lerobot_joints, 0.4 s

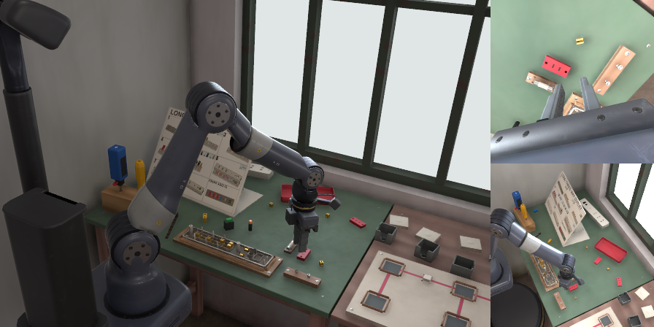R joints 39 37 86 0 57 7, 417 -286 62, -1 0 -100, -72 -69 0, 28. Torso joints 484. Base. Camera -666 -685 882, 79 42 -45, 48 -87 3
{"j1.pos": 38.7, "j2.pos": 37.2, "j3.pos": 86.5, "j4.pos": 0.0, "j5.pos": 56.8, "j6.pos": 7.5, "grip.pos": 26, "t1.pos": 484.0, "forward.pos": 0.0, "left.pos": 0.0, "turn_left.pos": 0.0}

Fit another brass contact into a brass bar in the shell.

{"j1.pos": 42.8, "j2.pos": 45.1, "j3.pos": 76.5, "j4.pos": -0.2, "j5.pos": 58.6, "j6.pos": 10.5, "grip.pos": 26, "t1.pos": 484.0, "forward.pos": 0.0, "left.pos": 0.0, "turn_left.pos": 0.0}
